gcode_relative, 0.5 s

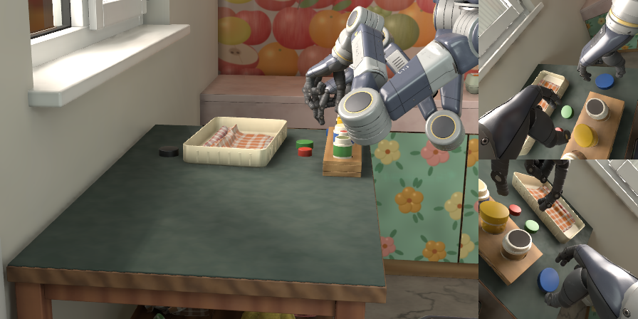R 380 -189 825, 0 0 -100, 97 24 0, 66, tips 15 6 124, 24 87 126, 6 87 126, -10 40 66, -21 39 59. L 406 -32 893, 0 0 -100, -82 57 0, 54, tips 15 -12 124, 24 -81 126, 6 -81 125, -10 -40 66, -22 -39 60. Base. Camera 368 1914 1278, 12 -96 -26, -99 -13 0

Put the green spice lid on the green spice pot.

T1 G91 G1 X-0.2 Y-0.3 Z-7.4 A0.0 B0.0 C0.0 S65.8
T2 G91 G1 X42.8 Y-9.6 Z-26.7 A0.1 B0.2 C-1.8 S54.8
